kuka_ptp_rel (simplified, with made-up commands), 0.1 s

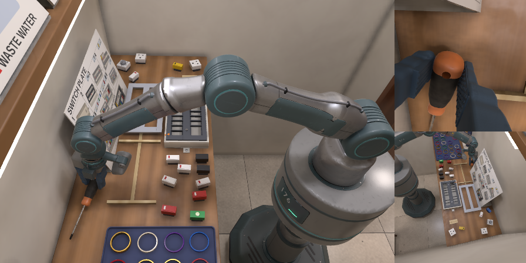R joints 22 62 59 -2 53 -73, 721 -284 896, 8 -6 -99, -78 62 -10, 31. Torso joints 226. Base. Camera 666 271 1731, -29 -58 -76, -91 42 4

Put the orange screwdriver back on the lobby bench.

PTP_REL {A1 0.07, A2 0.41, A3 0.04, A4 -0.01, A5 -0.46, A6 -0.05}
GRIP(0.2)
